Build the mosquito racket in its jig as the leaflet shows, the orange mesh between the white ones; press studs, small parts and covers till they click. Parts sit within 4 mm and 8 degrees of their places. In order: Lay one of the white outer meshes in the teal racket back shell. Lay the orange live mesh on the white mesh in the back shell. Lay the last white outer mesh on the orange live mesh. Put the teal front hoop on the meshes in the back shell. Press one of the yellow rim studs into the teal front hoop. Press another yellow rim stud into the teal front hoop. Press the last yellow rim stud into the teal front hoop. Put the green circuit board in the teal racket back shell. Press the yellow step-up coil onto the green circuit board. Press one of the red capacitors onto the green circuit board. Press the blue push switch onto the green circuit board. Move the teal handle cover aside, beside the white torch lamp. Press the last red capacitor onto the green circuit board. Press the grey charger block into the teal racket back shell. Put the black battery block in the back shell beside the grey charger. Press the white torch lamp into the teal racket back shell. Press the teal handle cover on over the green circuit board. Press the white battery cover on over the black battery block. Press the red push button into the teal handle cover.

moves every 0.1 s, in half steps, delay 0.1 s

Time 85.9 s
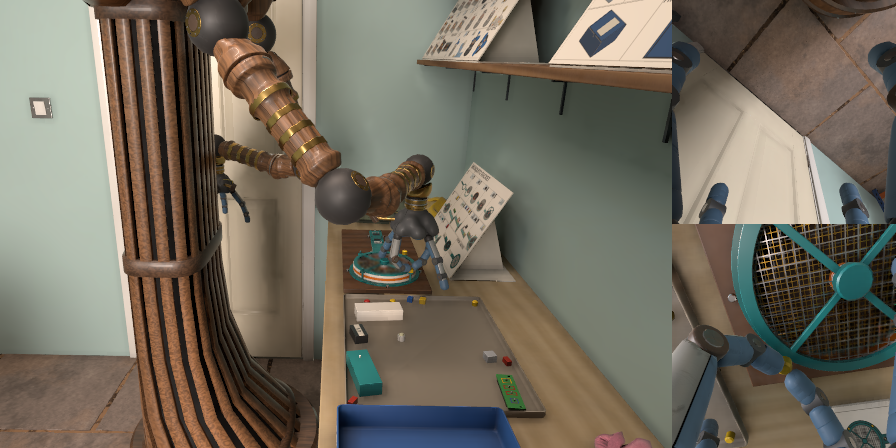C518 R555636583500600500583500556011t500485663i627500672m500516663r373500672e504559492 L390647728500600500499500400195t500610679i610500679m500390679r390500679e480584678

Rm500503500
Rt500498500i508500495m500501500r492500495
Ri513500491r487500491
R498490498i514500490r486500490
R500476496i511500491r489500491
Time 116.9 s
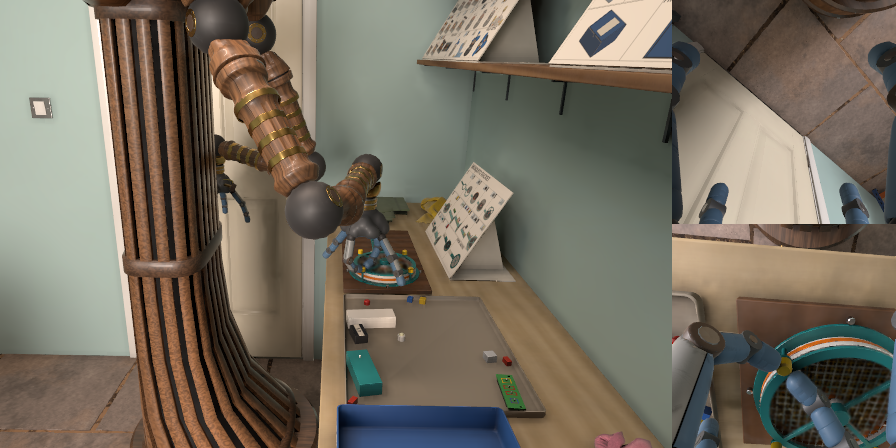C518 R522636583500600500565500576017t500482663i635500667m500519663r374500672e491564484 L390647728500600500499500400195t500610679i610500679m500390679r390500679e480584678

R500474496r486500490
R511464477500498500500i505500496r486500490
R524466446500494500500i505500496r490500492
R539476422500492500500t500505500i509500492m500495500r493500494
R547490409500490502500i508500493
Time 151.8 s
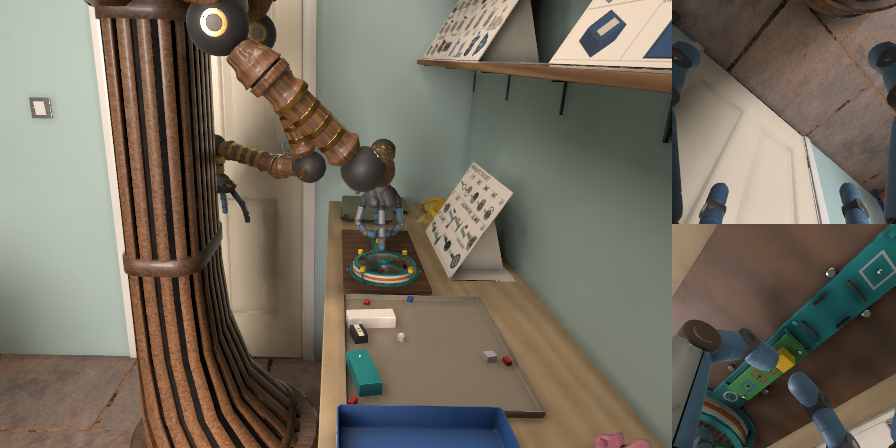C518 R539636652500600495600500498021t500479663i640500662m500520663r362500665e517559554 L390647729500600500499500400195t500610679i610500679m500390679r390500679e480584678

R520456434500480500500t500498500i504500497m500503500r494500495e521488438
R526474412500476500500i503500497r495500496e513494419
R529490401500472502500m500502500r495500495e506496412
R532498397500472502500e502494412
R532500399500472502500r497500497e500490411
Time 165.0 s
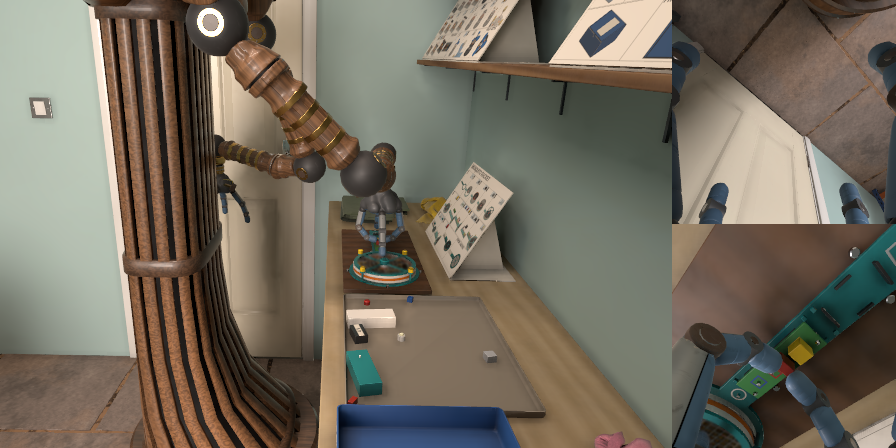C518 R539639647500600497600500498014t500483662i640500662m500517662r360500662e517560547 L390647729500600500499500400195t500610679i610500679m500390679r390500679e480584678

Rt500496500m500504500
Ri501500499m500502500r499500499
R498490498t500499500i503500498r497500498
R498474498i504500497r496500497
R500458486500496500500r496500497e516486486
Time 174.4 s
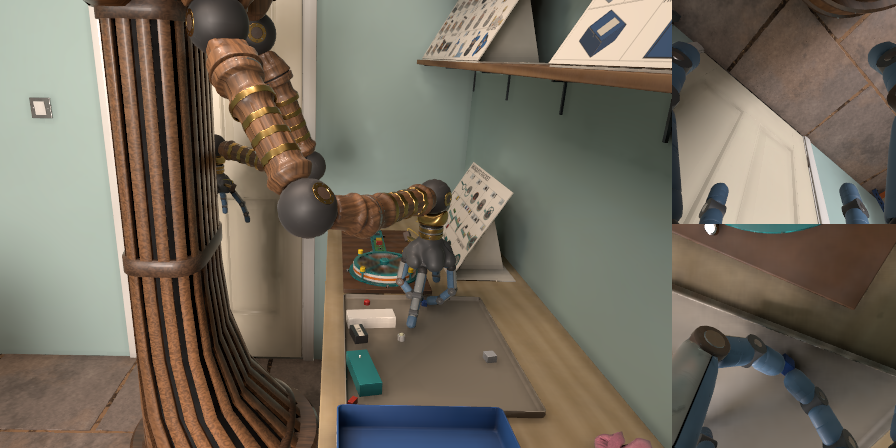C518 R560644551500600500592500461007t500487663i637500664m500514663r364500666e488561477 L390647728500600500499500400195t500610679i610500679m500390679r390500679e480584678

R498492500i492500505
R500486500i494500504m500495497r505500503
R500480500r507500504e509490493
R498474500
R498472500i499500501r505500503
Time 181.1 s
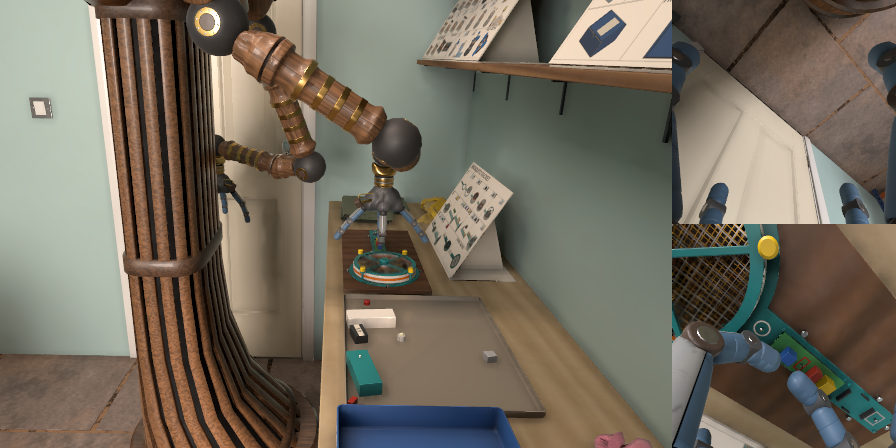C518 R538632634500600500506500600017t500482662i640500662m500519663r361500663e534540534 L390648729500600500499500400195t500610679i610500679m500390679r390500679e480584678

R485478404500522500500t500488500i503500497m500511500r495500496e487500406
R484494392500522500500t500486500i505500496m500514500e477504399
R484500390498522502500i505500496e469504398
R482500391498524502500i505500496e463504399
R482500391498524502500e457500400
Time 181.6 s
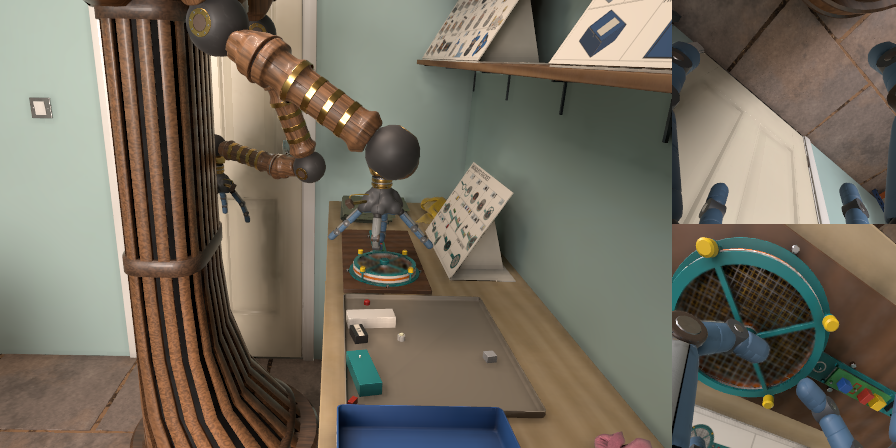C518 R535628607501600501526499597045t500467663i645500659m500532663r354500658e528540507 L390647728500600500499500400195t500610679i610500679m500390679r390500679e479584678

R482500389498524502500e453496400
R484500390498522502500r500500499e449492402
R484502390498522502500e443490403
R482500389498524502500r499500499e438484406
R482500391498524500500e436480410
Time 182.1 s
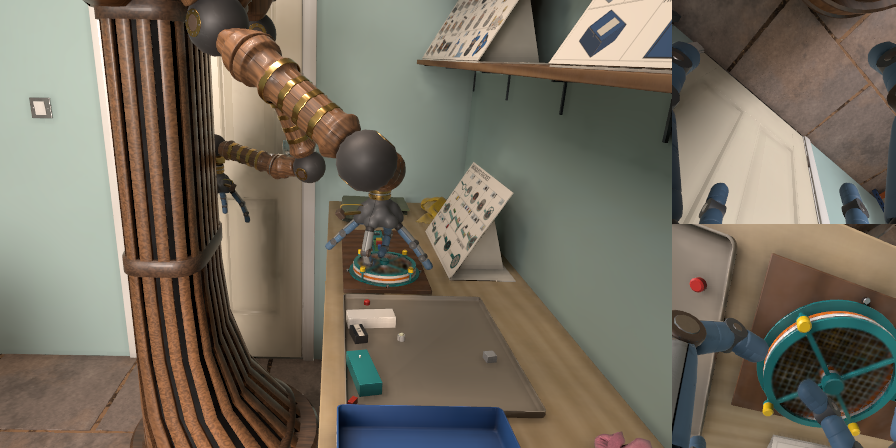C518 R530628578500600501547499588047t500467662i646500658m500533663r355500658e514539479 L390647728500600500499500400195t500610679i610500679m500390679r390500679e479584678

R484500392498524500500
R484500392500522502500
R484498393500522502500
R482498393498524502500
R484500393498524500500
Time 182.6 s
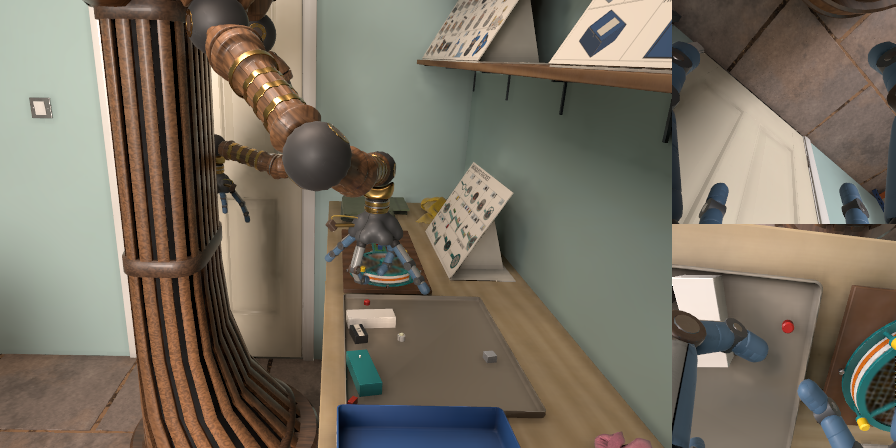C518 R526628548500600501565499576047t500467662i646500658m500533663r354500657e493533455 L390647728500600500499500400195t500610679i610500679m500390679r390500679e479584678

R484500393500522500500e418462440
R484498393500522500500
R484498394498524502500
R484500393498524502500
R484500393500524500500
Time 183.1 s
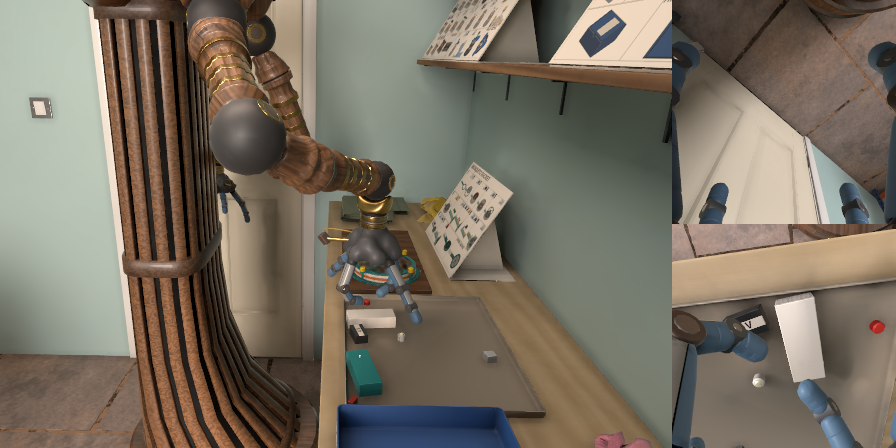C518 R522628518500600500581500559047t500467662i646500658m500533663r354500657e469523439 L390647728500600500499500400195t500610679i610500679m500390679r390500679e480584678

R482498393500522500500
R482498393498522500500
R484498394498524500500e430462480
R485504400500524500500
R487514406500522500500
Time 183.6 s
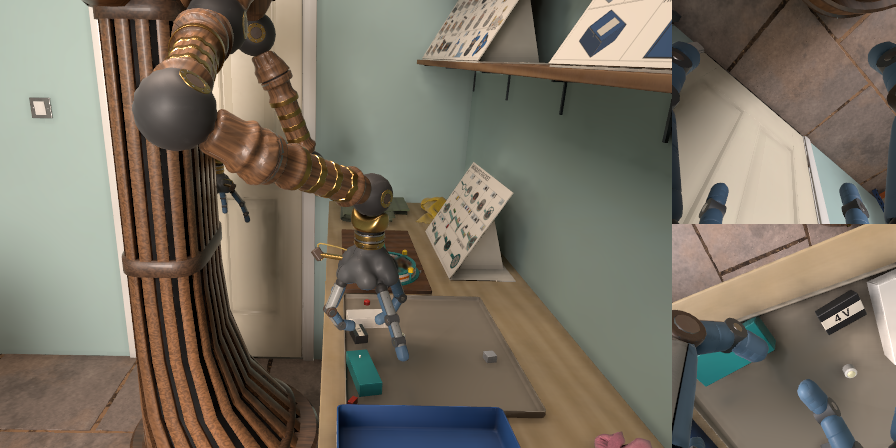C518 R518628488500600500592500540047t500467662i646500658m500533663r354500657e446514431 L390647728500600500499500400195t500610679i610500679m500390679r390500679e480584678

R488524430500516500500
R492532465498508500500
R497528492
R500512500498502500500
hold
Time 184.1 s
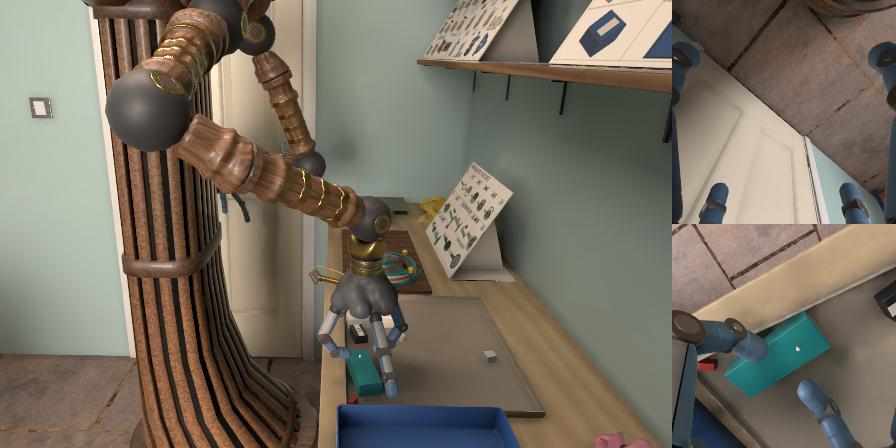C518 R517636476500600500595500530047t500467662i646500658m500533663r354500657e438514431 L390647728500600500499500400195t500610679i610500679m500390679r390500679e480584678

hold
hold
hold
R498498502
R500498504
hold
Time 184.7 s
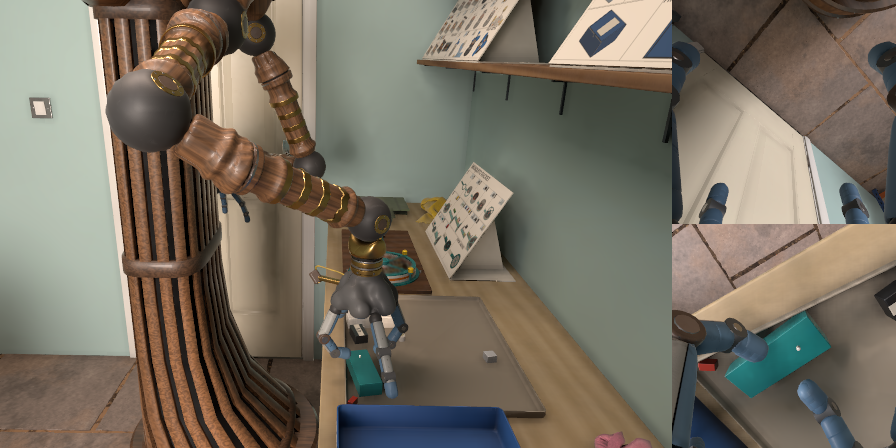C518 R517636476500600500595500530047t500467662i646500658m500533663r354500657e437514431 L390647728500600500499500400195t500610679i610500679m500390679r390500679e480584678

R498498504
hold
hold
R500512502
R500524502
R498524504
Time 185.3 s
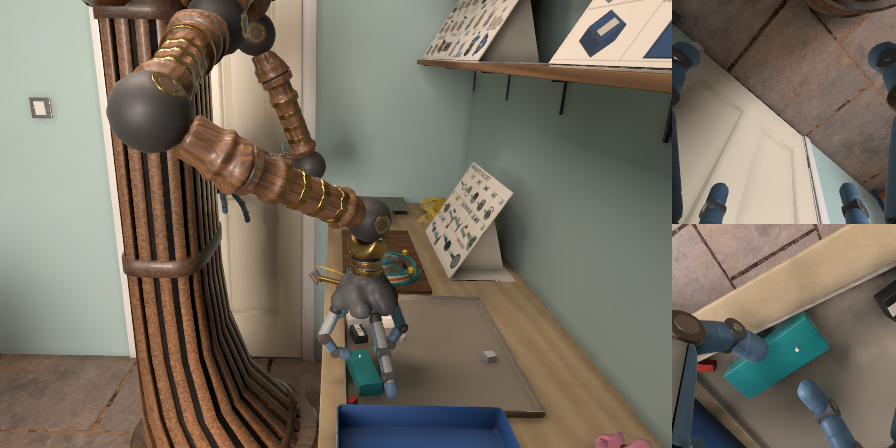C518 R517637476500600500595500530047t500467662i646500658m500533663r354500657e438515431 L390647728500600500499500400195t500610679i610500679m500390679r390500679e480584678

R498518504
hold
hold
Rt500502500m500497500
Rt500504500m500495500
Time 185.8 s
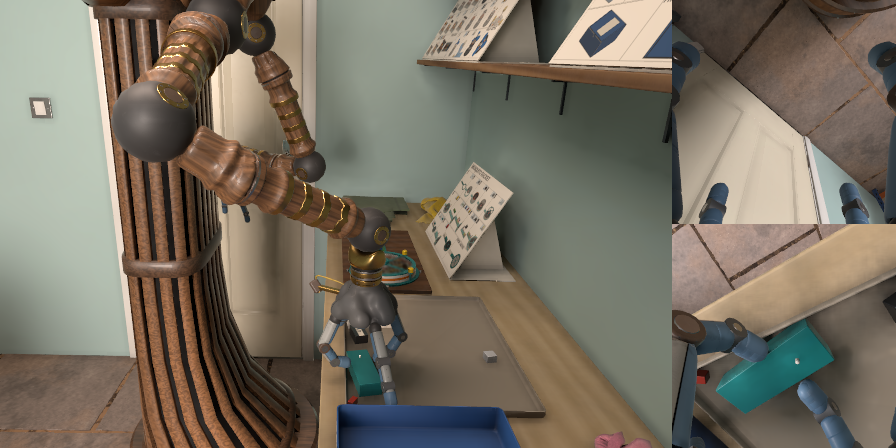C518 R517641476500600500595500530047t500467662i646500658m500533663r354500657e438518432 L390647728500600500499500400195t500610679i610500679m500390679r390500679e480584678

Rm500495500
Rm500495500
Rm500498500
Rt500502499i498500502m500497498r503500502
Rt500503499i495500504r506500505
Ri494500505m500497498r508500506
Ri495500504r507500505
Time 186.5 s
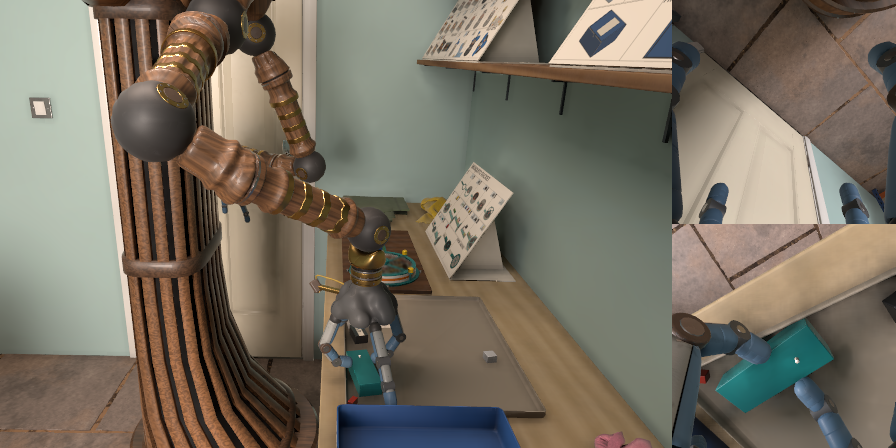C518 R517641476500600500595500530038t500470663i644500659m500528663r357500660e438518432 L390647728500600500499500400195t500610679i610500679m500390679r390500679e480584678

R498496502i494500505r507500505
R498492502i494500505
R498486502
R498480502i499500501r503500503
R498472502i501500499
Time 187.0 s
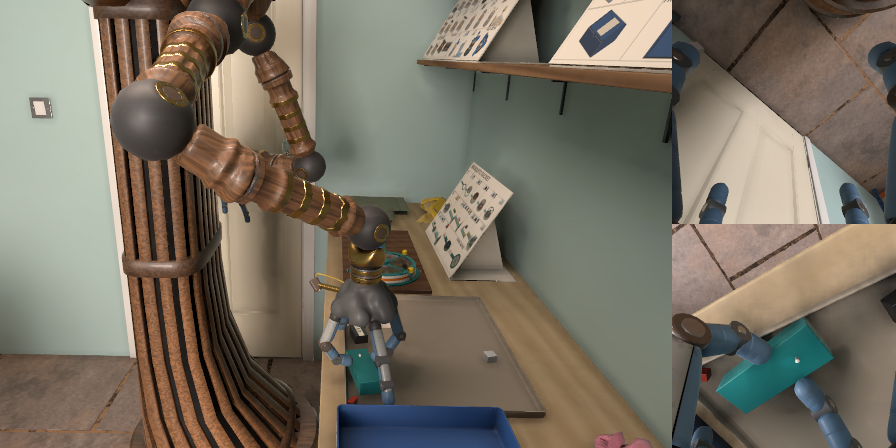C518 R517639476500600500595500530038t500471663i636500666m500529663r365500666e438517432 L390647728500600500499500400195t500610679i610500679m500390679r390500679e480584678

R498470502i502500498r503500502
R498480502
hold
hold
hold
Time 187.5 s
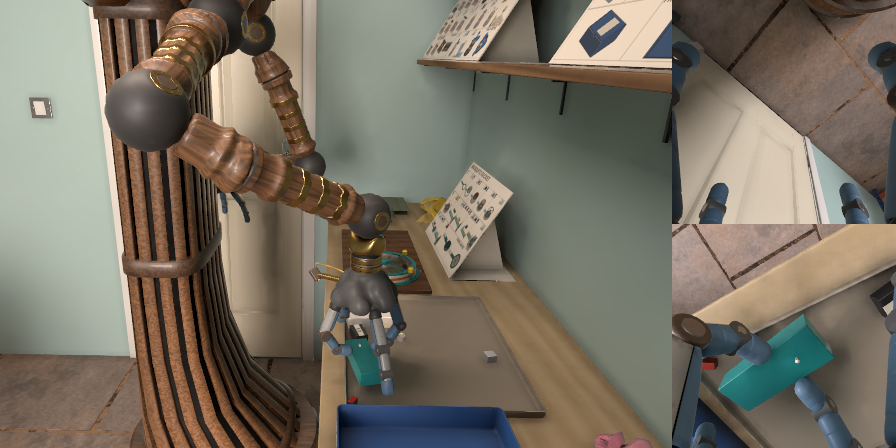C518 R516634476500600500595500530038t500471663i632500669m501529663r369500669e437514431 L390647728500600500499500400195t500610679i610500679m500390679r390500679e480584678

R513478512e517488496
R527460525i506500495r499500499e533484496
R549466546i507500495r498500499e558502503
R569484562m499498499r497500499e581524513
R579496569i507500495r497500499e594532521
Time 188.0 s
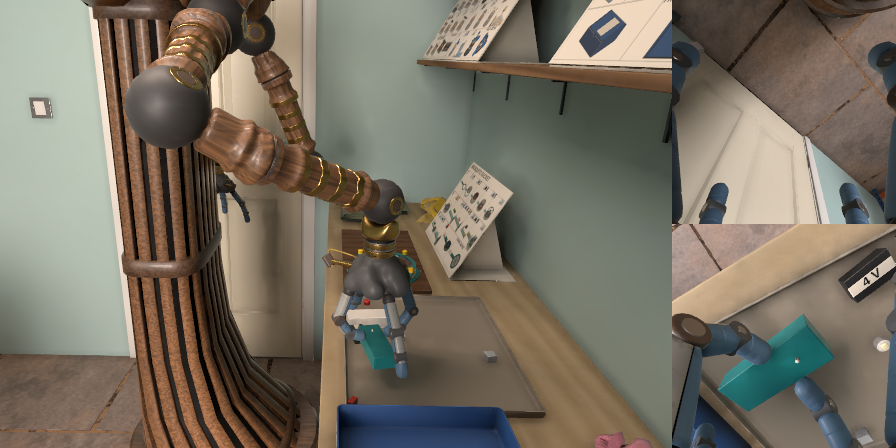C518 R525629483500600500595500530038t500471663i634500667m501529663r367500668e444513431 L390647728500600500499500400195t500610679i610500679m500390679r390500679e480584678

R581498570r499500499e594530525
R579498569r497500497e593530531
R577502567i502500498r496500497e589528534
R566520560r499500499e576532537
R553538548e562538539
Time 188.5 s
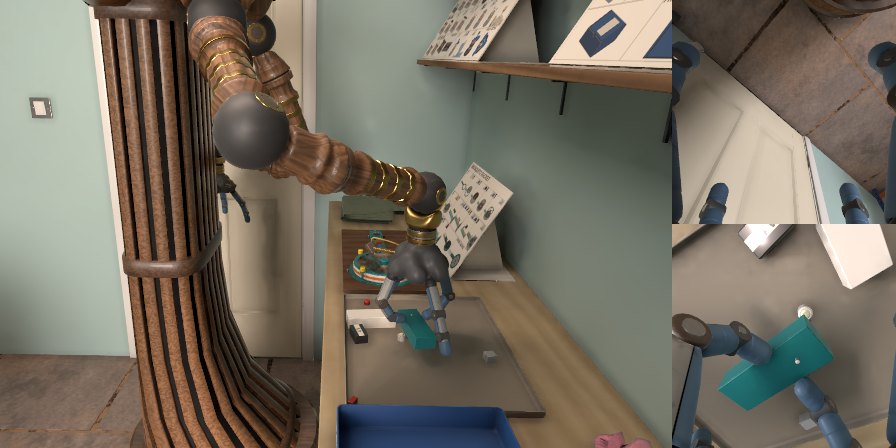C518 R547629501499600500595501530038t500471663i638500665m500529663r362500664e470521438 L390647728500600500499500400195t500610679i610500679m500390679r390500679e480584678

R529542527r501500500e533532528
R509538509r500500499e510524515
R498526500e499514506
R496514500
R498506500
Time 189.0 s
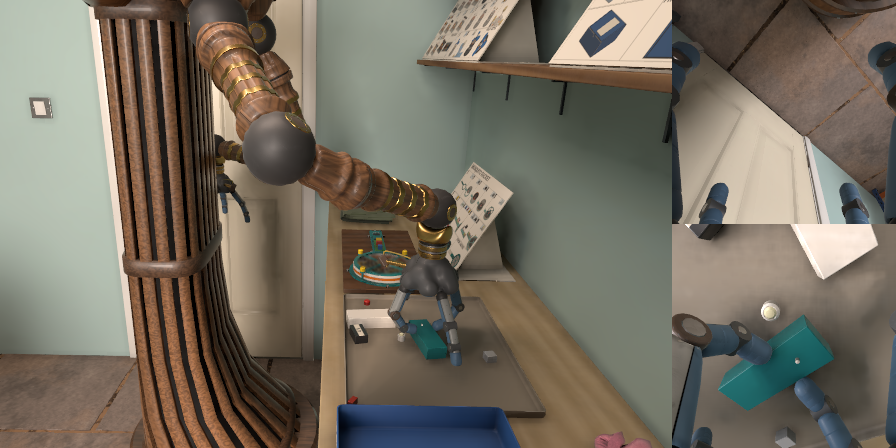C518 R553639506499600500595501530038t500471663i636500666m500529663r364500665e479528445 L390647728500600500499500400195t500610679i610500679m500390679r390500679e479584678

R498504500500500498500
R498502502
hold
hold
R498498500
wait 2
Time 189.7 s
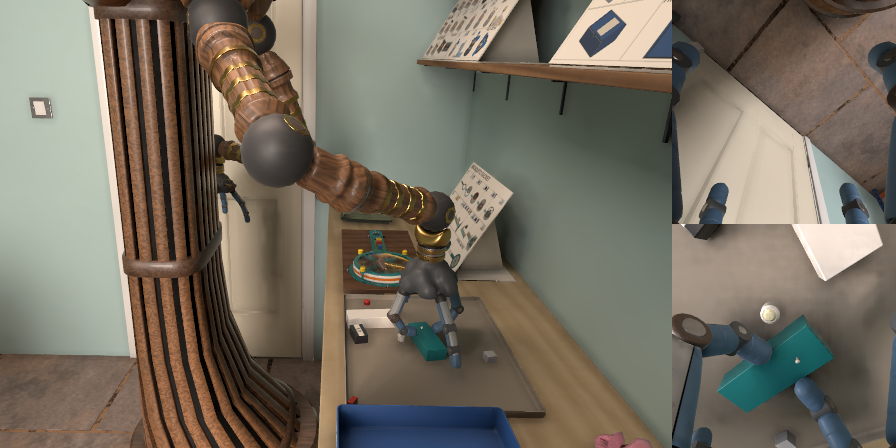C518 R553640506500600500595500530038t500471663i636500666m500529663r364500665e479529445 L390647728500600500499500400195t500610679i610500679m500390679r390500679e480584678

Rt500501499i503500498m500499499
Rt500499500i501500500m500499500
Rm500501500
Rt500498500i499500501m500502500
Rt500497500m500504500r499500500
Ri505500496r495500497
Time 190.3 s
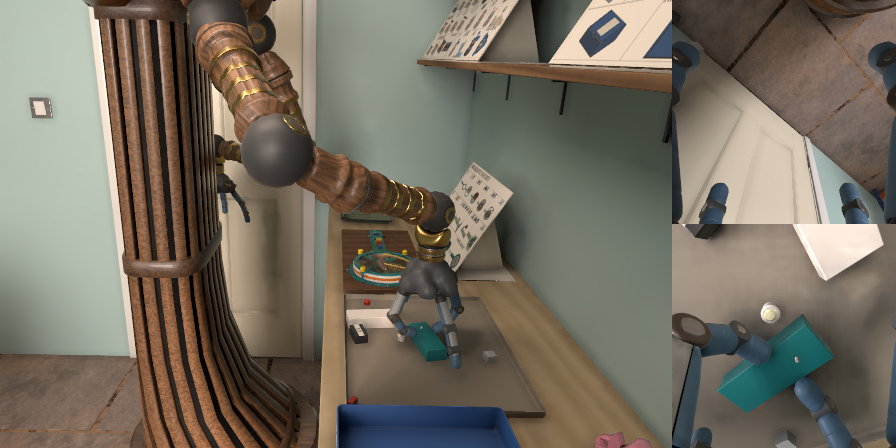C518 R553640506500600500595500530040t500470663i636500666m500529663r364500665e478529445 L390647728500600500499500400195t500610679i610500679m500390679r390500679e480584678

Ri508500494r493500495
Ri507500494r493500495
R498488500i506500495r495500496
R498472500i505500496
R491456491500506500500r499500499
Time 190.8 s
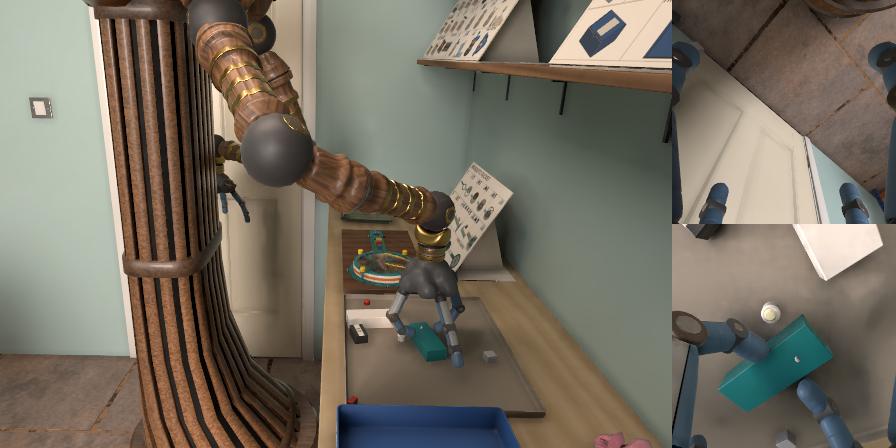C518 R553640506500600500595500530045t500468663i641500662m500533663r355500658e478529445 L390647728500600500499500400195t500610679i610500679m500390679r390500679e480584678

R478446477500518500500r497500497
R466452460500528500500t500504500m500494500r497500497
R456472443500534500500t500510500m500488500e435484472
R447490434500536502500m500487500
R445496433500536502500t500511500m500487499
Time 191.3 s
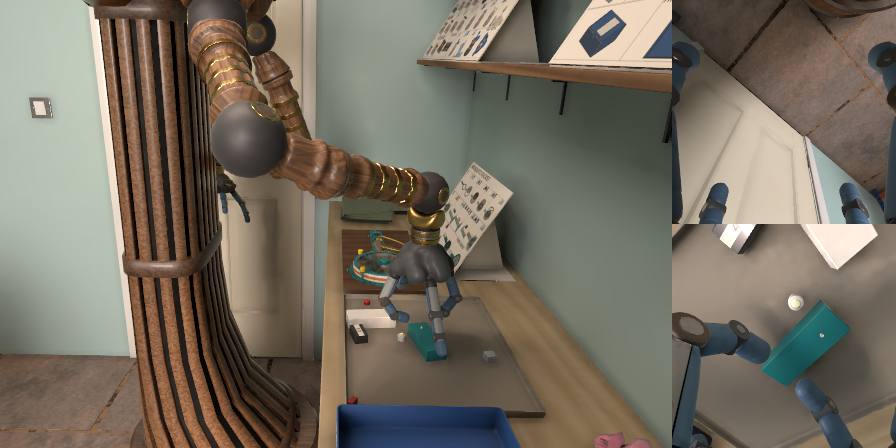C518 R546629497501600500599499511037t500472663i646500658m500528664r357500660e467524438 L390647728500600500499500400195t500610679i610500679m500390679r390500679e480584678

R447498434500534500500t500512500r497500497
R449500434500534500500t500507500m500494499
R447500434500536500500t500505500m500495500
R445498433500536502500t500501499i499500500m500497499r497500497e426492492
R445498433500536502500t500504497i497500503m500494496r499500499e428490494
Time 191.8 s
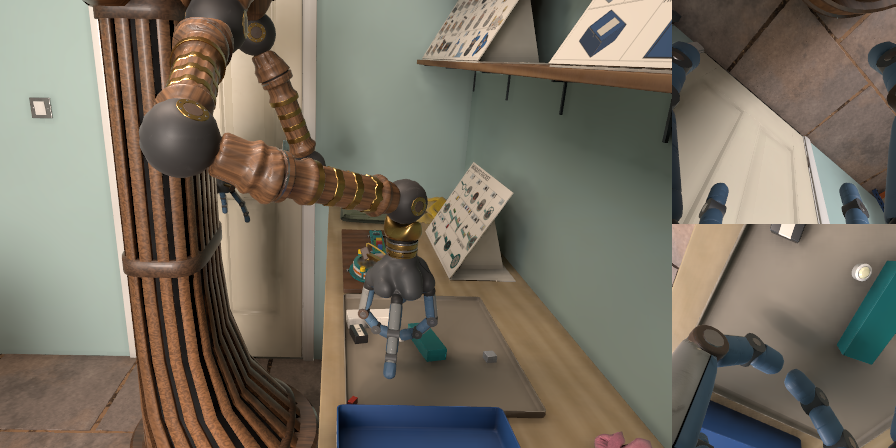C518 R532628479501600500597500477009t500486663i646500658m500514663r358500661e443524434 L390647728500600500499500400195t500610679i610500679m500390679r390500679e480584678

R447498434500536500500t500501499i500500499m500498499r496500496e428494500
R447500432498534500500t500503499i498500502m500496498r497500498e432488500
R447502432498534500500t500504498i494500505m500495497r501500501e455456489
R451512438500536500500t500500502i504500497m500502502r495500496e476436481
R458528447500536500500t500498502i505500496e483456488
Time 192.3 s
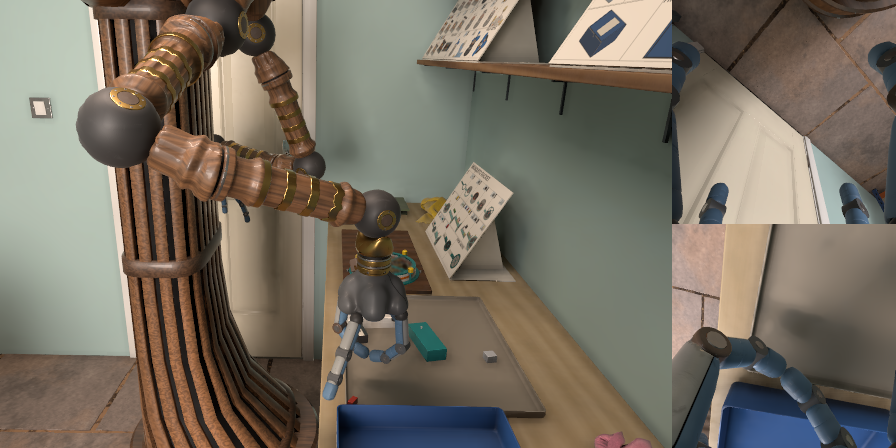C518 R518629460500600500584500445000t500490661i640500663m500509660r358500661e425518433 L390647728500600500499500400195t500610679i610500679m500390679r390500679e480584678

R470538462500528500500i508500493e499478494
R484538482500514500500i504500496r497500497e510494497
R494528495498506500500e510506501
hold
R500500504500500500500r497500497
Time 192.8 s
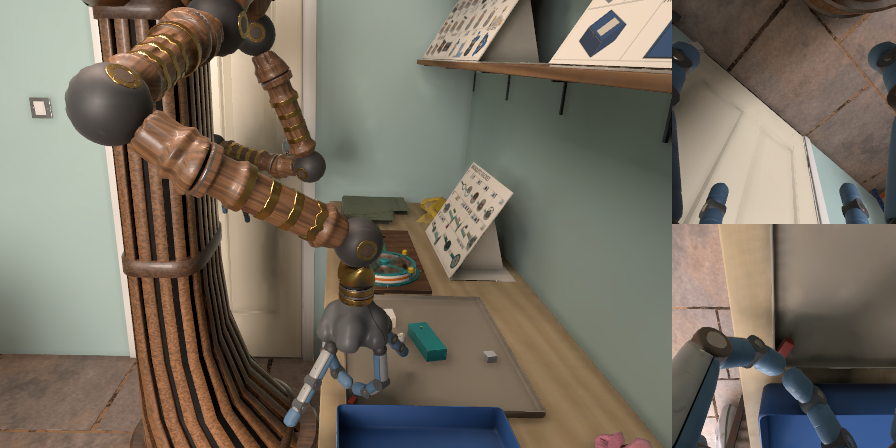C518 R511638451500600500570500429004t500488663i645500658m500512663r356500660e425513431 L390647728500600500499500400195t500610679i610500679m500390679r390500679e480584678

hold
Rr496500496
R498504502t500505500m500495500r497500497
R498514502
R498520502t500505500m500495500
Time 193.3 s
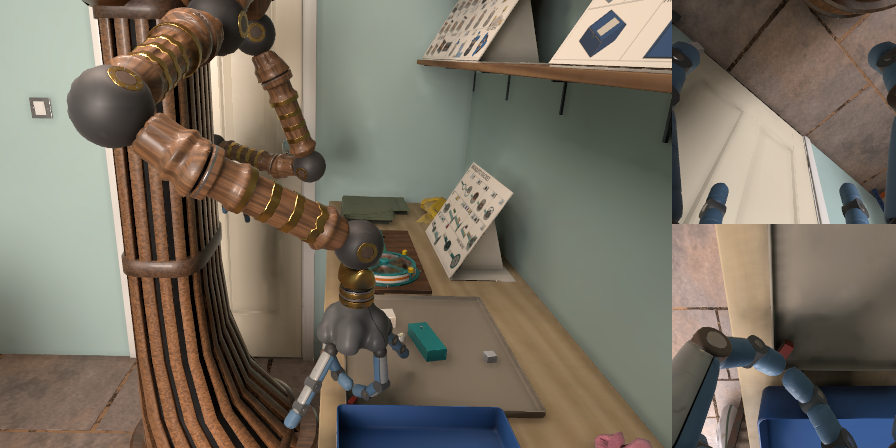C518 R511639451500600500570500429003t500489663i646500658m500512663r357500660e425513431 L390647728500600500499500400195t500610679i610500679m500390679r390500679e480584678

R498518502t500501499i499500501m500498499r498500498
R498514502t500501499i497500502m500498498r498500498
R498510502i496500503r499500499
R500504504t500502499i497500503m500498499
R499502508i498500502
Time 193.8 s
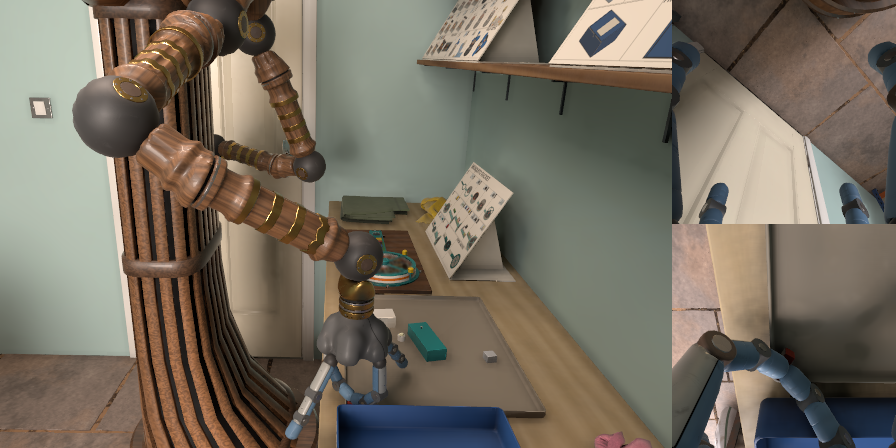C518 R511644451500600500570500429000t500492663i643500660m500508663r359500662e426517432 L390647728500600500499500400195t500610679i610500679m500390679r390500679e480584678

R502502514
R505502523
R509502529r498500498
R509502531
R509502531
